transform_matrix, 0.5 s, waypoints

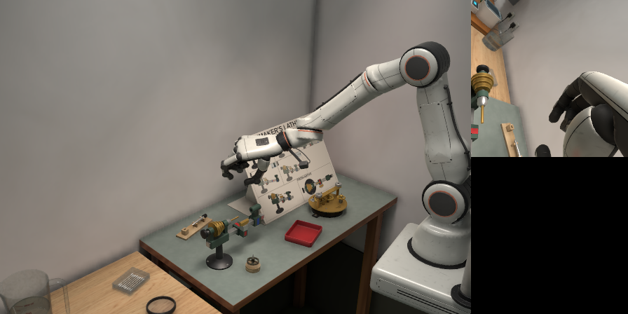R 689 107 218, 47 9 -88, 60 70 39, 25, tips 23 30 161, 24 92 157, 9 61 105, -14 57 93, -31 56 84. Camera -179 1292 978, 54 -73 -42, -81 -59 0
matrix: -0.648 0.599 0.471 0.689 0.709 0.700 0.085 0.107 -0.278 0.389 -0.878 0.218; gripper: 0.025; thumb: 0.023 0.030 0.161; index: 0.024 0.092 0.157; middle: 0.009 0.061 0.105; ring: -0.014 0.057 0.093; little: -0.031 0.056 0.084

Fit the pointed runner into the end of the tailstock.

matrix: -0.389 0.824 0.413 0.753 0.912 0.406 0.048 0.115 -0.128 0.395 -0.910 0.148; gripper: 0.011; thumb: 0.025 0.043 0.155; index: 0.025 0.088 0.157; ring: -0.014 0.057 0.094; little: -0.030 0.056 0.084
